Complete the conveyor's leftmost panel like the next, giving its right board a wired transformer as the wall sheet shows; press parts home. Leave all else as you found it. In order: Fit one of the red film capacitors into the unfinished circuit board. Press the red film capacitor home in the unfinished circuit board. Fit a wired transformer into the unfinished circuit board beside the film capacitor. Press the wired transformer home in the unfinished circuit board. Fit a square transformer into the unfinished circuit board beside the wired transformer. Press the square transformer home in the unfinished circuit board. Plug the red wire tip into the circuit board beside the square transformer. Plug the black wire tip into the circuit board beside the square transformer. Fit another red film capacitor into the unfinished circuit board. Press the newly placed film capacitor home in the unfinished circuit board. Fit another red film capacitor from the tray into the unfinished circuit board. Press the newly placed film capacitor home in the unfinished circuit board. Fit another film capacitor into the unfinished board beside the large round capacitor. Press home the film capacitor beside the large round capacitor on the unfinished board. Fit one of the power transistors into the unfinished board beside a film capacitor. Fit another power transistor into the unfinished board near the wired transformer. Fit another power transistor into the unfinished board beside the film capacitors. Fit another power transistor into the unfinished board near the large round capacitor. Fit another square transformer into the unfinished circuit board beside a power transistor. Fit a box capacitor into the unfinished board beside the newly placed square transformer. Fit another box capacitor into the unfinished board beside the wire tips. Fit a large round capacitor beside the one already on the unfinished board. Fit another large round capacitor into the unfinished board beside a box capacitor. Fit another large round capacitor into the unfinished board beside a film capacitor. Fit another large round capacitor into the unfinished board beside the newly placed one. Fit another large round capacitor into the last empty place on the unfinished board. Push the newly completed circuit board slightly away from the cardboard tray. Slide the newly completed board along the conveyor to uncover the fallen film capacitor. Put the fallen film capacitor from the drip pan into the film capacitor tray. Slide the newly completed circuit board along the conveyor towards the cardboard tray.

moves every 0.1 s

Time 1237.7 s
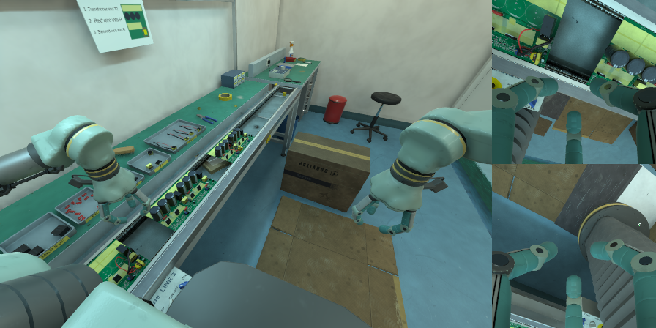C541 R580600314500600501457501409041t500471647i525514647m475514647e622515271 L420611324501600501448500586040t500528646i524486647m476486647e370567287 E522542

L443507483499473501500e487521409
L443507483499473501500
L442507483500473501500e496501412
L443507483500473501500
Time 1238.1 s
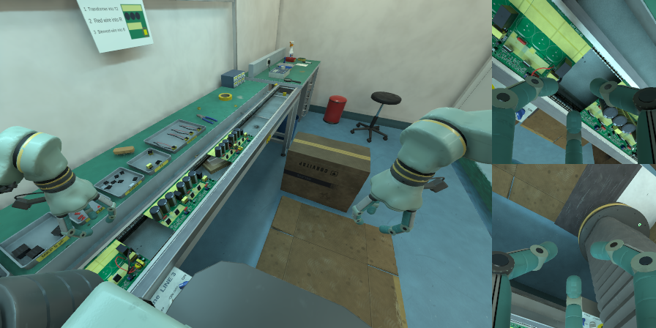C541 R580600314500600501457501409041t500471647i525514647m475514647e622515271 L398613317501600500422501562040t500528646i524486647m476486647e367571265 E522542

L443507483500473501500
L443507483499473501500
L443508483499473500500
L443509483500473500500
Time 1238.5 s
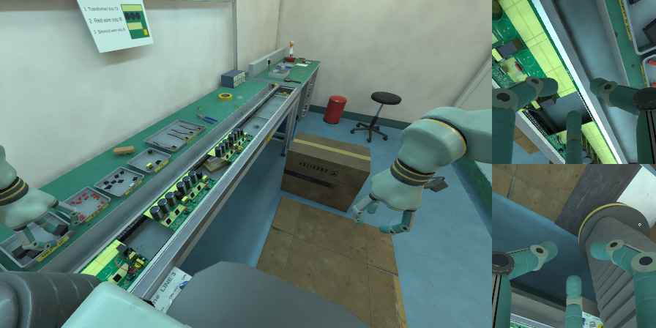C541 R580600314500600501457501409041t500471647i525514647m475514647e622515271 L377615310500600500405500531040t500528646i524486647m476486647e367570250 E522542

L443509483500473500500
L442509482500473501500
L443509483500475501500
L444512483500481501500
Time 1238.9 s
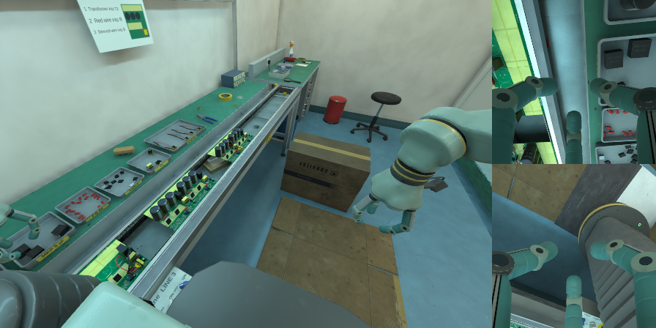C541 R580600314500600501458501409041t500471647i525514647m475514647e622515271 L355617303500600500400500497040t500528646i524486647m476486647e369570242 E522542

L445515483500488500500
L445519483
L447520484
L455518487
